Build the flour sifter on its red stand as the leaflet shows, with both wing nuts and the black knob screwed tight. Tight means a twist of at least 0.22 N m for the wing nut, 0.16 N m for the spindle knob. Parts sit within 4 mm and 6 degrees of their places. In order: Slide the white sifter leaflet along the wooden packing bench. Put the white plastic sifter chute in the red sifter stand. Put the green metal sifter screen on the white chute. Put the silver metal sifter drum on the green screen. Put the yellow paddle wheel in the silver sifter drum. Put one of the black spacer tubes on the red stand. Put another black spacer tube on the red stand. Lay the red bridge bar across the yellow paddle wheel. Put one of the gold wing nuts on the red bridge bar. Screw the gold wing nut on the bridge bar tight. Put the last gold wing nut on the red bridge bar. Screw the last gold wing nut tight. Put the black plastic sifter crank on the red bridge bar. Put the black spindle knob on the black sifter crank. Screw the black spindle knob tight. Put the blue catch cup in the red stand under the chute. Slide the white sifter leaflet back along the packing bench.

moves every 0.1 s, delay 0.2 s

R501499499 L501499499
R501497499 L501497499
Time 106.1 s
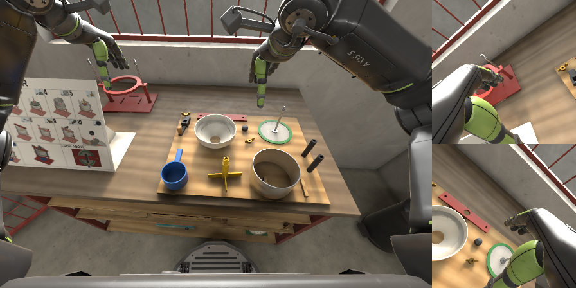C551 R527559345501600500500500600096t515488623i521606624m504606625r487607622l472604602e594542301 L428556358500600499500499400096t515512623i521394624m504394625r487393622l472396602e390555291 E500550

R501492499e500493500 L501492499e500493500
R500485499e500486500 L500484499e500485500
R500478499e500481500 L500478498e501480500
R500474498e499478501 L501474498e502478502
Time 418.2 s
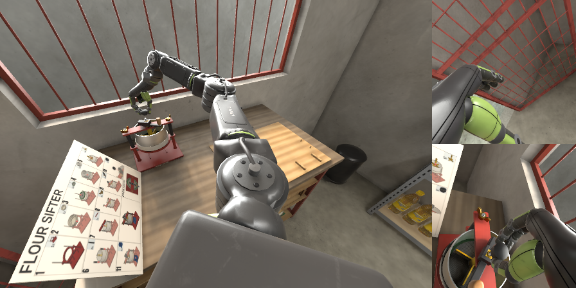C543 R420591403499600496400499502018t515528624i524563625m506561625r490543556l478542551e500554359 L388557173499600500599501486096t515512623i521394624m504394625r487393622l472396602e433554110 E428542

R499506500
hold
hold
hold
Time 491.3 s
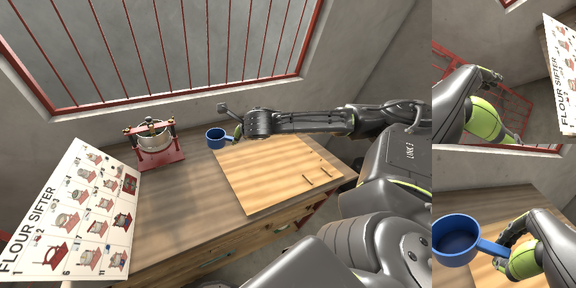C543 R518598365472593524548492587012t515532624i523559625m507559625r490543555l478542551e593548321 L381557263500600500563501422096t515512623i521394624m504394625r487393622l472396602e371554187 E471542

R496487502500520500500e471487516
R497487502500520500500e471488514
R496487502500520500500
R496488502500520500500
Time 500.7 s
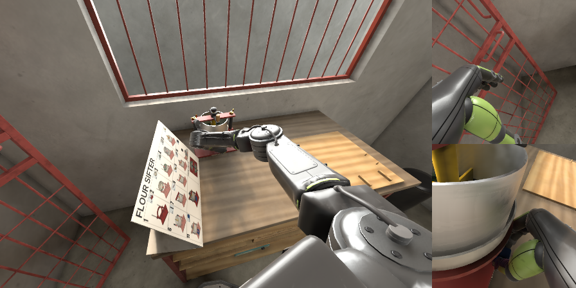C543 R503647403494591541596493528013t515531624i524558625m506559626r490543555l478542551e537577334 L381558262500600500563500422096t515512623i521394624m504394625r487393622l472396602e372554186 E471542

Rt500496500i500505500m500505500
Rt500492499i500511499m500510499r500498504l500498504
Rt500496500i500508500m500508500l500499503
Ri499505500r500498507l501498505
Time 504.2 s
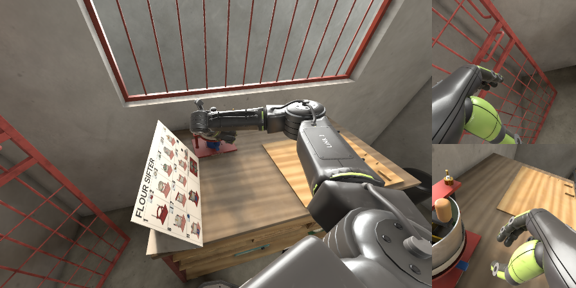C543 R508612385494591541596493528030t515524624i524570625m506570625r490540566l479539560e558557336 L381558262500600500563500422096t515512623i521394624m504394625r487393622l472396602e372554186 E471542

R487479489494479499500e509485498
R482484486492471499500e512485497
R481488485492468499500
R480490485492468499500
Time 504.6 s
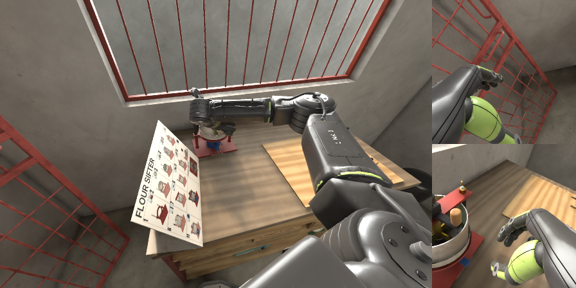C543 R503602382486594533586495550030t515524624i524570625m506570625r490540566l479539560e562551335 L381557262500600500563501422096t515512623i521394624m504394625r487393622l472396602e372554186 E471542

R480491485492469500500
R480491485492469500500
R480492486492470499500
R479491485492469499500e505493498
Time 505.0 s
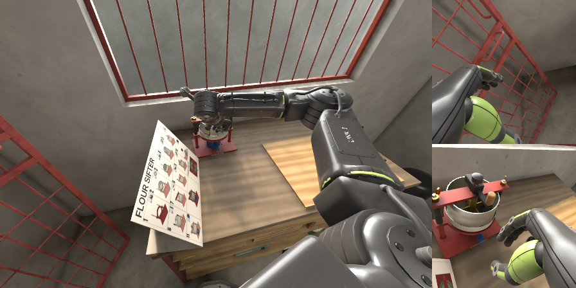C543 R494598375477596512554502584030t515524624i524570625m506570625r490540566l479539560e567549334 L381557262500600500563501422096t515512623i521394624m504394625r487393622l472396602e371554187 E471542

R479491485493469499500
R480491485493469499500
R479491485493469498500
R478491485494470497500
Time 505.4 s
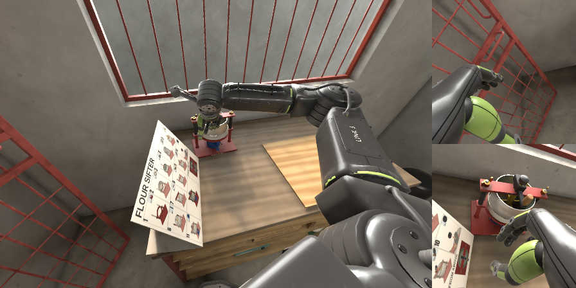C543 R484594368478597491511512599030t515524624i524570625m506570625r490540566l479539560e568547333 L381557262500600500563501422096t515512623i521394624m504394625r487393622l472396602e371554187 E471542

R477491485495469495500
R478492484496469495500
R478491484497469494500e476494504
R478491483498469494500e471492504
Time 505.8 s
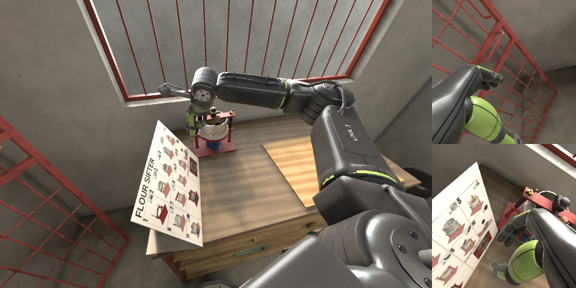C543 R476591362490597476472520594030t515524624i524570625m506570625r490540566l479539560e563547334 L381557262500600500563501422096t515512623i521394624m504394625r487393622l472396602e371554187 E471542

R477491483499469493500
R477492482500469493500
R476492481500467492500
R474491479499464491500
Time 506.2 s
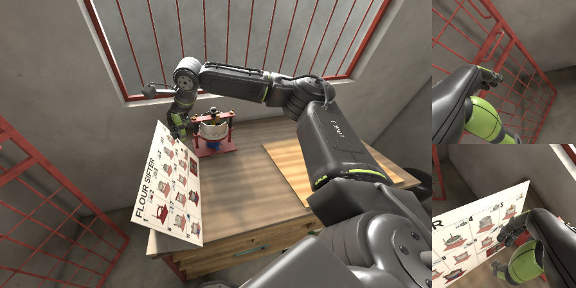C543 R465588354514595473432529567030t515524624i524570625m506570625r490540566l479539560e548544336 L381558262500600500563501422096t515512623i521394624m504394625r487393622l472396602e372554186 E471542

R473492478499463491500
R474494479500464492500
R480499482501470493500e463495491
R485503486501477495500
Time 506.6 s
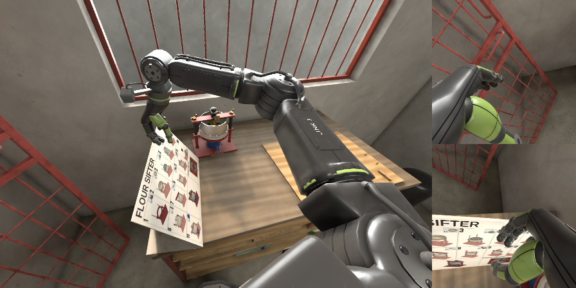C543 R454584346538592486412540524030t515524624i524570625m506570625r490540566l479539560e529542334 L381558262500600500563500422096t515512623i521394624m504394625r487393622l472396602e372554186 E471542

R490508489501482497500
R493511491501486498500
R497508495501492499500
hold
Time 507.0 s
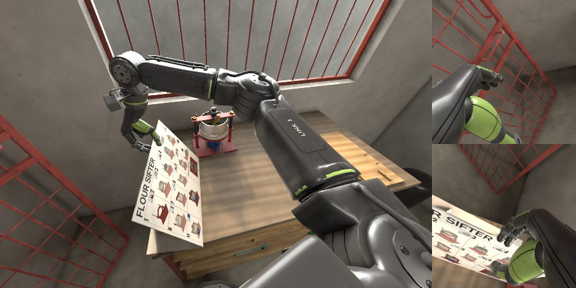C543 R448586341546589500411546497030t515524624i524570625m506570625r490540566l479539560e521542332 L381557262500600501563501422096t515512623i521394624m504394625r487393622l472396602e372554187 E471542

R501499500
hold
hold
R498501499
R495504498500499500500
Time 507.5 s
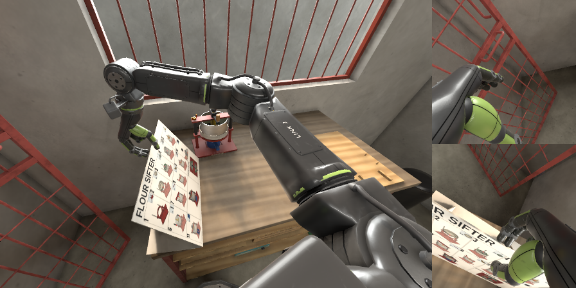C543 R447588340547588505412547491030t515524624i524570625m506570625r490540566l479539560e519543332 L381557262500600501563501422096t515512623i521394624m504394625r487393622l472396602e372554187 E471542

R493508498
R494510498501499500500
R499510499
R504510499
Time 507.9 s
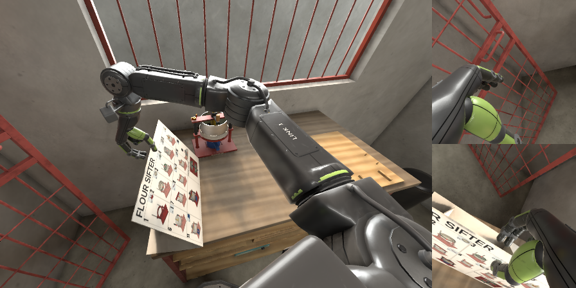C543 R444591340547588505412547491030t515524624i524570625m506570625r490540566l479539560e516545331 L381557262500600500563500422096t515512623i521394624m504394625r487393622l472396602e372554187 E471542

R507510500
R508510501
R506508500
R505505500
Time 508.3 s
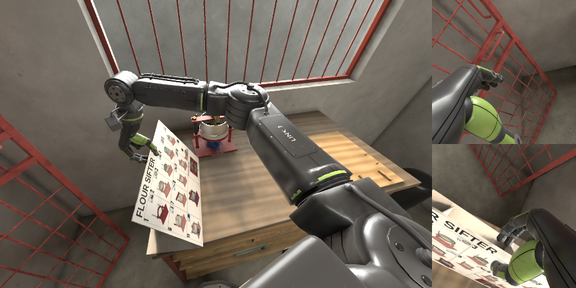C543 R446596340547588506412547491030t515524624i524570625m506570625r490540566l479539560e518547332 L381557262500600500563501422096t515512623i521394624m504394625r487393622l472396602e372554187 E471542

R503502500
hold
hold
Rt500504500i500496500m500495500
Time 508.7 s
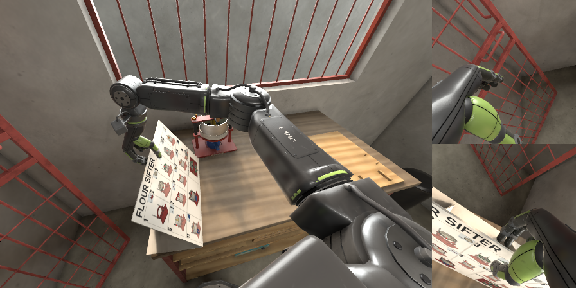C543 R446598340547588506412547491030t515524624i524570625m506570625r490540566l479539560e519548332 L381557262500600500563501422096t515512623i521394624m504394625r487393622l472396602e372554187 E471542

hold
Rt500504500i500495500m500495500
Rt500504500i500495500m500495500
Ri500495500m500495500
Rt500503500i500495500m500495500
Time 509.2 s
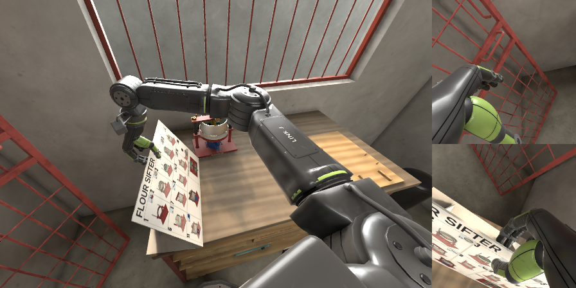C543 R446598340547588506412547491022t515528624i524566625m506565625r490540566l479539560e519548332 L381557262500600500563501422096t515512623i521394624m504394625r487393622l472396602e372554187 E471542

Rt500504500i500495500m500495500
Rt500504500i500495500m500495500
Rt500504500i500495500m500495500
Rt500504500i500495500m500495500
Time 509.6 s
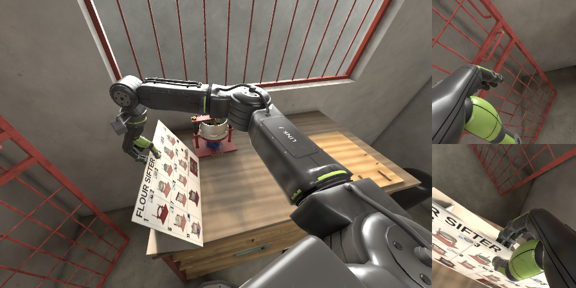C543 R446598340547588506412547491012t515532624i524559625m506559625r490540566l479539560e519548332 L381557262500600500563501422096t515512623i521394624m504394625r487393622l472396602e372554187 E471542

Rt500504500i500495500m500495500
R502499499t500504500i500496500m500499500
hold
Rt501512495i498494497m499493496r500500498l500500499
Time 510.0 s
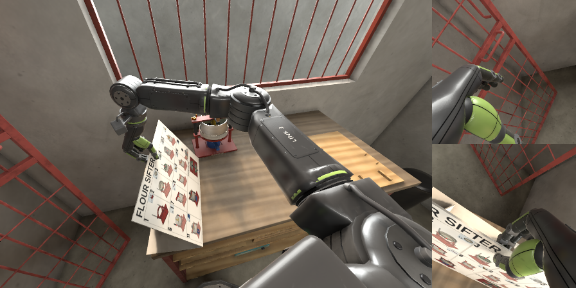C543 R446598340547588506412547491002t515537624i524553626m507553626r490540566l479539560e519548332 L381557262500600500563501422096t515512623i521394624m504394625r487393622l472396602e372554187 E471542

Rt503525489i496487494m498485492r500500497l500500497
Rt504533482i495482491m498481489
Rm497483490r500500497l501500497
Rt504533483m496483490r500500497
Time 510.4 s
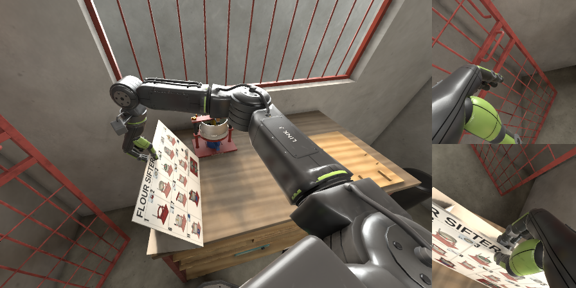C543 R447598340547588506412547491000t515539624i523552625m509552625r490540564l479539558e519548332 L381557262500600500563501422096t515512623i521394624m504394625r487393622l472396602e372554187 E471542

R504498498500502500500m497482490l501500498
R507498497500506500500r500500497l500500498
R510499496500509500500
R512499494500512500500t505533482r499500497l500500498
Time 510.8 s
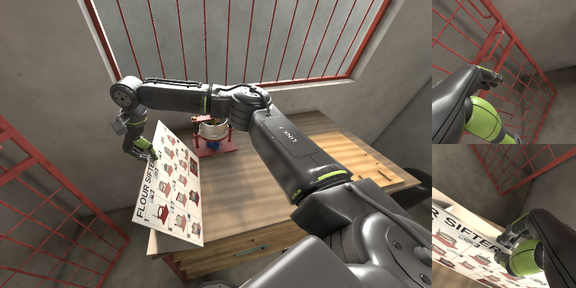C543 R447598340547588505412547492000t515539624i524551625m507551625r491540561l479539555e521548333 L381557262500600500563501422096t515512623i521394624m504394625r487393622l472396602e372554187 E471542

R514499494500513500500e514495503
R514498494500513501500
R513498495500514500500m497482489r500501498l500501499
R512498496500514500500
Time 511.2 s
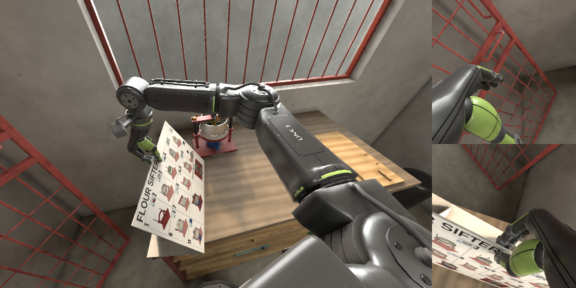C543 R452597337547588497412547508000t515539624i524550625m507552626r490540558l479540553e527546334 L381557262500600500563500422096t515512623i521394624m504394625r487393622l472396602e372554187 E471542

R512499497499513500500
R512499498499513500500r500501499l500501499
R513499499500513500500
R514499499500514500500
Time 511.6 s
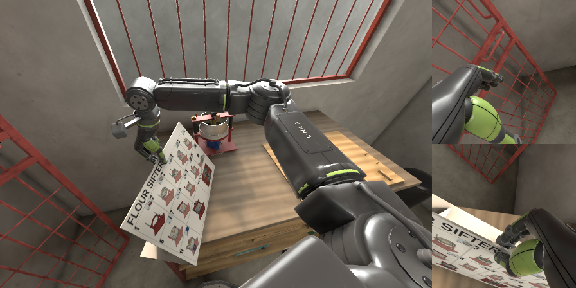C543 R456597335545588487415547525000t515539624i524550625m507552626r490541557l479541552e532546336 L381557262500600501563501422096t515512623i521394624m504394625r487393622l472396602e372554187 E471542

R515499500500514500500r500502499
R516499501500513500500
R516499502500513500500
R515499503500513500500
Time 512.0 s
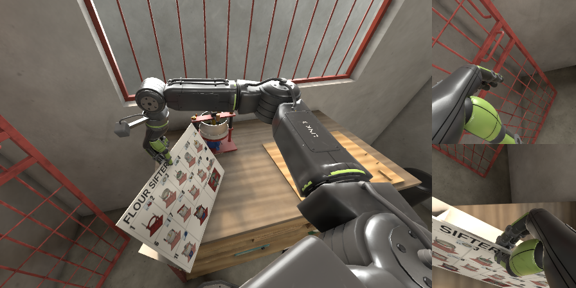C543 R462597335541589479422546541000t515539624i524550625m507552626r490543556l478541551e538545336 L381557262500600501563501422096t515512623i521394624m504394625r487393622l472396602e372554187 E471542

R515499504500513500500
R515499505500513500500
R515499506499514500500e512496500
R515499507499514500500
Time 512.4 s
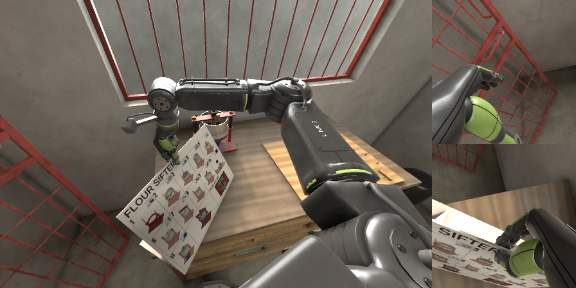C543 R467597336537589472429546554000t514539624i524550625m507552626r490543556l478541551e543545337 L381557262500600500563500422096t515512623i521394624m504394625r487393622l472396602e372554187 E471542

R514499509500513500500t507534482i495486493m497480488
R514499509500513500500
R514499510500514500500
R513499510500513500500
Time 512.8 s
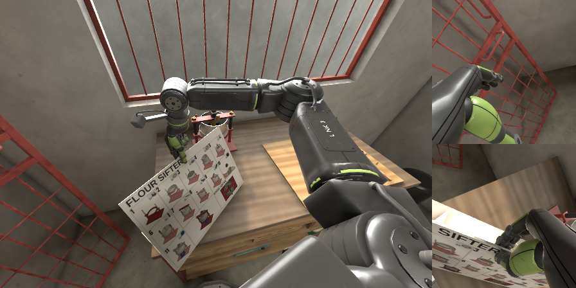C543 R473598340530589464443546568000t515539624i526549625m507552626r490543556l478541551e550545336 L381558262500600500563500422096t515512623i521394624m504394625r487393622l472396602e372554186 E471542

R514499511500513500500
R514499512500513500500
R513499513500514500500
R512499513500514500500t509534482
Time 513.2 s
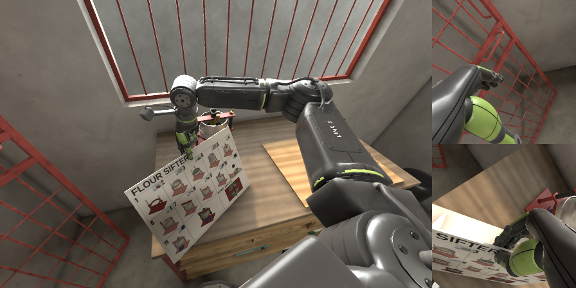C543 R478598344522589459457546578000t514539624i526548624m507552626r490543556l478541551e555545336 L381558262500600500563500422096t515512623i521394624m504394625r487393622l472396602e372554186 E471542

R513499513500513500500
R513499513500513500500
R513499513500513500500
R513499513500513500500
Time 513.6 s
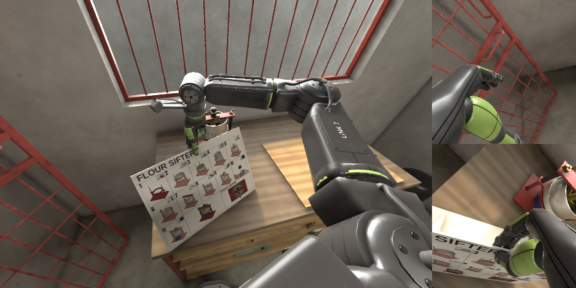C543 R482598349515589456471546584000t514539624i526548624m507552626r490543556l478541551e558546335 L381558262500600500563501422096t515512623i521394624m504394625r487393622l472396602e372554186 E471542

R510499510500511500500
R508498507500508500500
R505498504500505500500t510535481i493486493
hold
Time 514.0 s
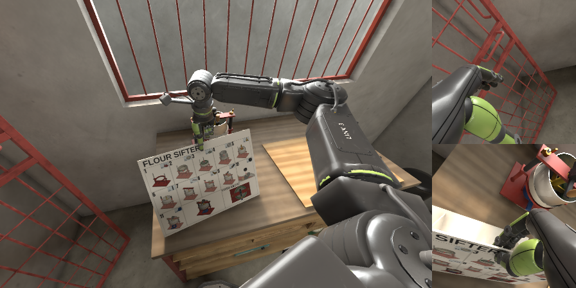C543 R487598355506589454488546588000t514539624i526548624m507552626r490543556l478541551e561546335 L381558262500600500563501422096t515512623i521394624m504394625r487393622l472396602e372554186 E471542

hold
hold
hold
Ri499485493
